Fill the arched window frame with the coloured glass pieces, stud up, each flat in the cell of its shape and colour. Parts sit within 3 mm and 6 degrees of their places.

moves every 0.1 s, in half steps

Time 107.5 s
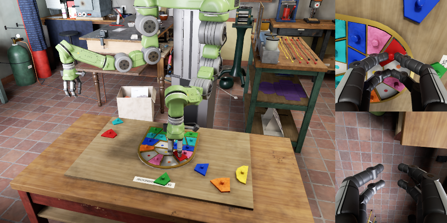C529 R361651576500600500485500401027t518479646i518521647m482521646r482479646e430615600 L501665457500600500489500401008t518512646i518488646m482495644r482506643e532623524

hold
L503502501
L503508501
L503512501
L503512501
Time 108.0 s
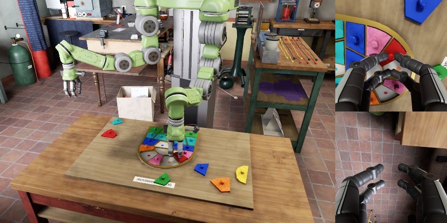C529 R361651575500600500485500401027t518479646i518521647m482521646r482479646e430615600 L501667457500600500490500401008t518512646i518488646m482495644r482506643e533624525

L503510501
L503508501
hold
hold
L501500502
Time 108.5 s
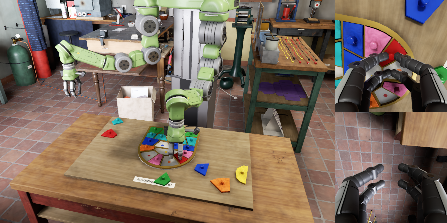C529 R361651575500600500485500401027t518479646i518521647m482521646r482479646e430615600 L501668457500600500490500401008t518512646i518488646m482495644r482506643e533625525

hold
Lt500490496i500514495m500509496r500491496
L503498501t500497499i500505499m500503499r500497499
L503496501t500501500i500499500m500499500r500501500
Lt500501500m500499500r500501500
Lt500502500i500498500m500498500r500501500
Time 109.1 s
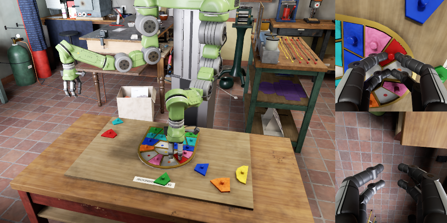C529 R361651575500600500485500401027t518479646i518521647m482521646r482479646e430615600 L501668457500600500490500401011t518513646i518486646m482493644r482507644e533625525

Lt500502500m500498500r500502500
L501496502t500506500i500495500m500492501r500507501
L501484502i500495500m500490502r500510502
L504474500t500504500i500495500m500490502r500510502
L514474496t500502500
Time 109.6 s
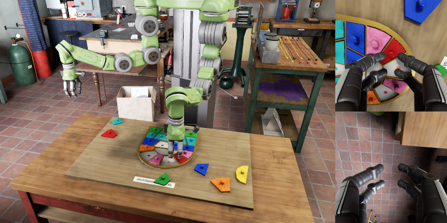C529 R361651575500600500485500401027t518479646i518521647m482521646r482479646e430615600 L501665457500600500490500401023t518520646i518481646m482483646r482516646e533623524

L529480491500498500500m500496501r500504501
L557490480500496500500i500499500
L581498471500494500500e525490488
L597498466500494500500m500499500r500501500e530492484
L603498465500494500500
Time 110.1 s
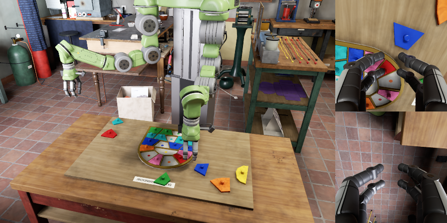C529 R361651575500600500485500401027t518479646i518521647m482521646r482479646e430615600 L515663451500600500493500400025t518521646i518479647m482480647r482520646e538621522

L605500464499494498500
L602498463499494498500
L602498463499492498500
L600500464499492498500
L597504466499494498500
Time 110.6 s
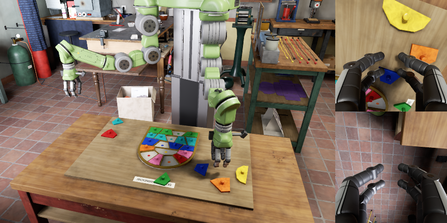C529 R362651575500600500485500401027t518479646i518521647m482521646r482479646e430615600 L545663440500600500500500400025t518521646i518479647m482479647r482521646e547620514

L589508469500494500500
L567512478
L540514486497498499500
L515508495
hold
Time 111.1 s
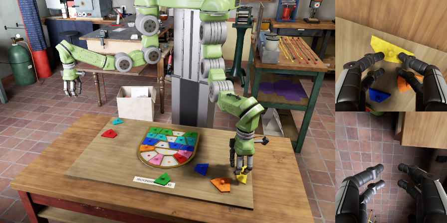C529 R362651575500600500485500401027t518479646i518521647m482521646r482479646e430615600 L561666434499600500503500400025t518521646i518479647m482479647r482521646e553620509

hold
hold
hold
hold
hold
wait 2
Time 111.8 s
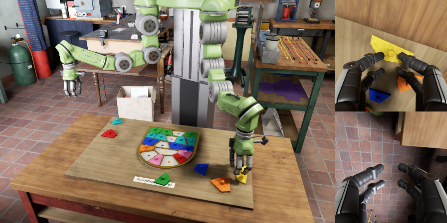C529 R362651575500600500485500401027t518479646i518521647m482521646r482479646e430615600 L560666434500600500503500400025t518521646i518479647m482479647r482521646e553620509

L499508503t500496500i500505500m500505500r500495500
L499516503
L499514503t500496500i500505500m500505500
L501510502t500496500i500505500m500505500r500495500
Lt500496500i500505500m500505500r500495500
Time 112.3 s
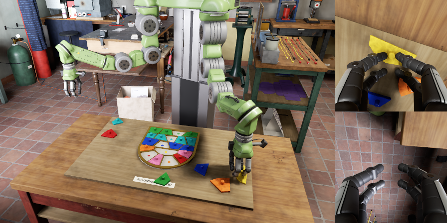C529 R362651575500600500485500401027t518479646i518521647m482521646r482479646e430615600 L560669434500600500503500400015t518516646i518485647m482485647r482515646e553622509

Lt500496500i500505500m500505500r500495500
Lt500496500i500504500m500504500r500496500
Lt500497499i500505498m500504498r500496498
Lt500493496i500513494m500511495r500490495
L501496502t500488494i500520490m500516491r500484492
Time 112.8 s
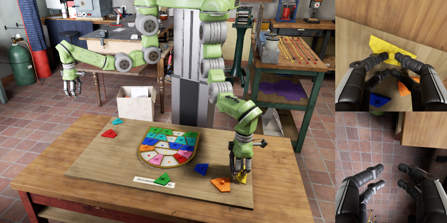C529 R362651575500600500485500401027t518479646i518521647m482521646r482479646e430615600 L560669434500600500503500400009t518513646i518488646m482494644r482507644e553622509

L501484502t500487494m500514493r500486493
L499472503500498500500i500519491m500513494r500487494
L488464508500490500500m500513494
L471464514500480500500
L443474525500464500500
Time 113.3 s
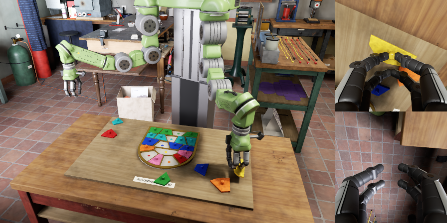C529 R362651575500600500485500401027t518479646i518521647m482521646r482479646e430615600 L556662436500600500514500401008t518512646i518489646m482495644r482506644e552619510

L419482534500446500500
L403490539500436500500
L400496540503432501500
L401500542501430502500
L402500541501430502500e470494530
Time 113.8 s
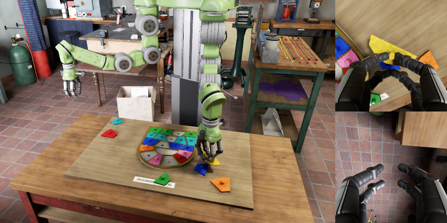C529 R361651575500600500485500401027t518479646i518521647m482521646r482479646e430615600 L529660446501600499569499428008t518512646i518489646m482495644r482506644e542616520

L403500543501430502500
L403498543501430502500
L405500547501430502500
L405500547501430502500
L409506547501432502500
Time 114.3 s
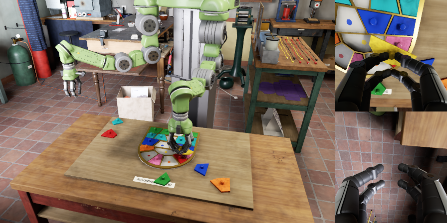C529 R361651575500600500485500401027t518479646i518521647m482521646r482479646e430615600 L503661459501600500599499485008t518512646i518489646m482495644r482506644e535612527

L418512543501438502500
L442516532501454502500
L465516521501472502500
L486510509501488502500
L499504503
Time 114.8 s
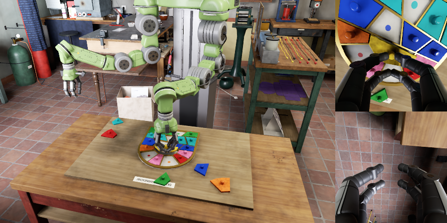C529 R361651575500600500485500401027t518479646i518521647m482521646r482479646e430615600 L491664465501600500599499515008t518512646i518489646m482495644r482506644e531611530

hold
hold
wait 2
L503498501
L504498500
hold
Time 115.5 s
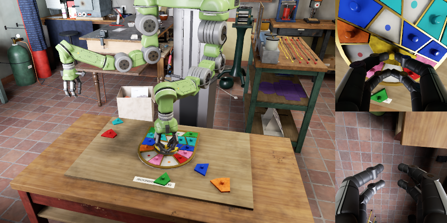C529 R361651575500600500485500401027t518479646i518521647m482521646r482479646e430615600 L491664465500600500599500515008t518512646i518489646m482495644r482506644e531611530

hold
hold
L503502501500496500500
L503508501500494500500
L503512501
L503512501
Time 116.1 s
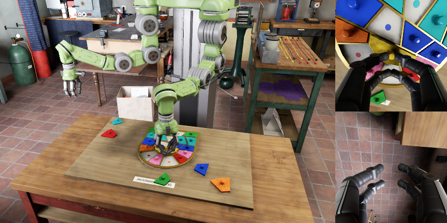C529 R361651575500600500485500401027t518479646i518521647m482521646r482479646e430615600 L492667465500600500598500517008t518512646i518489646m482495644r482506644e531612530

L501512502
L501508502
L503504501
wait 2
Lt500490496i500514494m500510495r500490495
L503498501t500497499i500505499m500503499r500497499
Lt500501500i500499500m500499500r500501500
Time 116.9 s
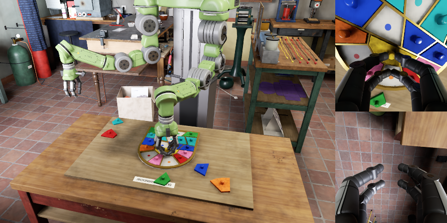C529 R361651576500600500485500401027t518479646i518521647m482521646r482479646e430615600 L492668464500600500598500517010t518513646i518488647m482494644r482507644e531613530

Lt500501500i500499500m500499500r500501500
Lt500502500i500498500m500498500r500502500
L501496502t500502500m500498500r500502500
L501484502t500506499i500494499m500492500r500507500
L502472499500498500500t500505500i500493499m500490501r500510501
L503472488i500494500m500490502r500510502
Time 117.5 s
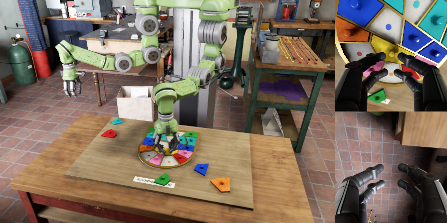C529 R361651576500600500485500401027t518479646i518521647m482521646r482479646e430615600 L491664464500600500598500518023t518520646i518481646m482485645r482515645e531611530

L502480471500496500500m500493502r500507502
L499490441500492500500
L499496412500488500500t500501500
L497498395498488501500m500499500r500501500
Re499498498 L497498391498486501500m500499500e475476408
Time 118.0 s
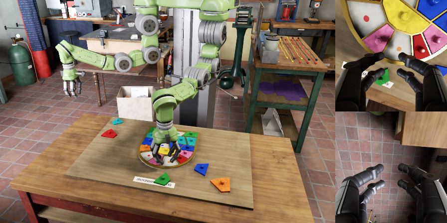C529 R361651575500600500485500401027t518479646i518521647m482521646r482479646e430615600 L490663443501600501596499527026t518521646i518479646m482480646r482520646e526606514

L499502394498486501500
L499506403496488502500
L500510429496492502500
L500512458496494502500
L501508484
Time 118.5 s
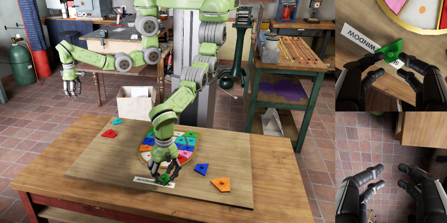C529 R361651575500600500485500401027t518479646i518521647m482521646r482479646e430615600 L490666424500600501594499535026t518521646i518479646m482479647r482520646e521598495

L501502497
hold
hold
hold
hold
L503508501t500496500i500505500m500505500r500496500
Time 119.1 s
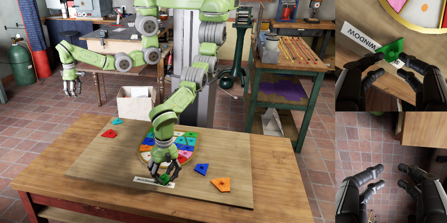C529 R361651575500600500485500401027t518479646i518521647m482521646r482479646e430614600 L490666423500600500594500535026t518521646i518479646m482479647r482520646e521599495

L503518501
L502518504t500496500i500505500m500505500r500496500
L502510504t500496500i500505500m500505500r500496500
L501504502t500496500i500505500m500505500r500496500
Lt500496500i500505500m500505500r500496500
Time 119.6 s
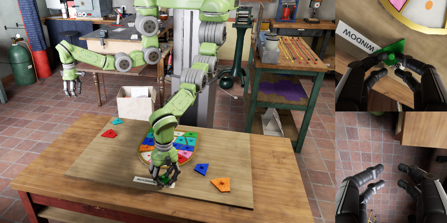C529 R361651575500600500485500401027t518479646i518521647m482521646r482479646e430614600 L490670423500600500594500535012t518515646i518486647m482486647r482515646e520600494

Lt500496500i500504500m500504500r500496500
L504500503t500498499i500503499m500503499r500498499
L504500503t500493497i500510495m500509496r500491496
L504498503t500489495i500518492m500515492r500485493
L501484502t500487494i500520491m500516492r500485493
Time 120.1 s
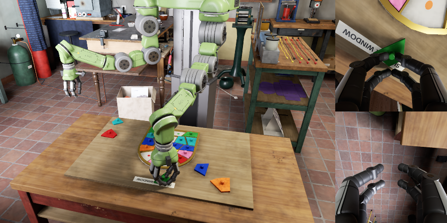C529 R361651575500600500485500401027t518479646i518521647m482521646r482479646e430615600 L490670423500600500594500535008t518513646i518489646m482495644r482507644e521600494

L502470504t500486494r500487494
L505464515500506500500
L506464532500512500500
L511470561500524500500i500519491
L517482587502534499500
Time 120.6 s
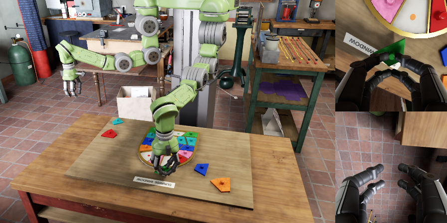C529 R361651575500600500485500401027t518479646i518521647m482521646r482479646e430614600 L491661430500600499597500526008t518512646i518489646m482495644r482506644e523601502

L520492603502540499500
Re497498499 L519496611502544499500e529542590
L518500613502546499500
L520500612502544499500
L519500611503544501500
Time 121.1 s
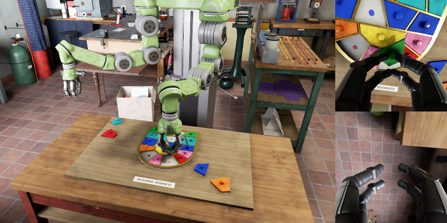C529 R361651576500600500485500401027t518479646i518521647m482521646r482479646e430614600 L495660456500600499600500490007t518512646i518489646m482495644r482506644e532611527

L519502611504544500500
L520502612504544498500
L520502614502544499500
L519508611502542499500
L519516602504540498500
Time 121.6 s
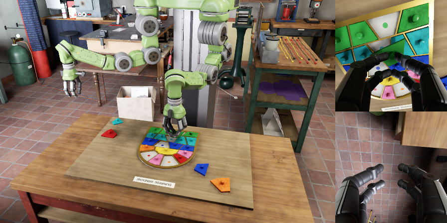C529 R361651576500600500485500401027t518479646i518521647m482521646r482479646e430614600 L501661489500600498586499448007t518512646i518489646m482495644r482506644e544615552

L515520575504530498500
L510518546502518499500
L506512522
L503504505503502501500
hold
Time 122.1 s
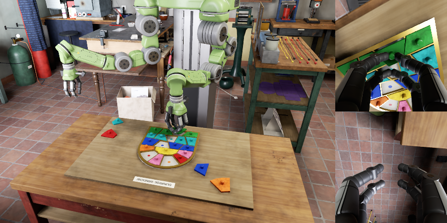C529 R361651575500600500485500401027t518479646i518521647m482521646r482479646e430614600 L503664500500600500577500436007t518512646i518489646m482495644r482506644e550617560

hold
L502504504
L502510504
Re500498500 L501514502e499518498
L501514502
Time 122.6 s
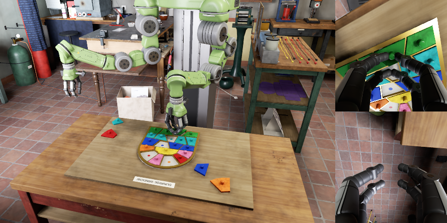C529 R361651576500600500485500401027t518479646i518521647m482521646r482479646e430614600 L503666501500600500577500436007t518512646i518489646m482495644r482506644e550619560

L503512501
L503508501
L503504501
hold
hold
Lt500493497i500510496m500507497r500494497
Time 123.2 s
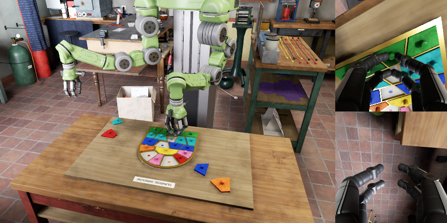C529 R361651576500600500485500401027t518479646i518521647m482521646r482479646e430614600 L503668501500600500577500436008t518513646i518489646m482495644r482507644e550620560

Lt500499500i500501500m500501500r500499500
Lt500501500i500499500m500499500r500501500
Lt500502500i500499500m500498500r500501500
Li500498500m500498500r500502500
L501496502t500502500i500497500m500498500r500503500
L501484502t500506500i500491500m500490501r500509501
L501474502m500489502r500510502
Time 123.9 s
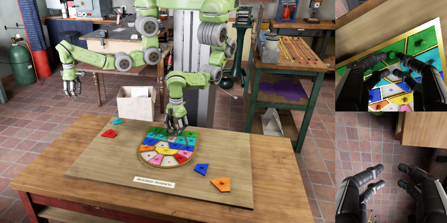C529 R361651575500600500485500401027t518479646i518521647m482521646r482479646e430614600 L502666501500600500577500436021t518519646i518482647m482488645r482514645e550620560

L489474505i500495500m500490502r500508502
L470480512m500494501r500505501
L440488524
L412494534m500498500
L395498540r500501500
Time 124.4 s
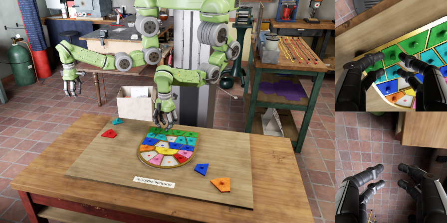C529 R362651576500600500485500401027t518479646i518521647m482521646r482479646e430614600 L487663507501600500577499436026t518521646i518479647m482480646r482520646e546616556

L390498543
L388498544
L388498544501498502500
L390498543
L390500543
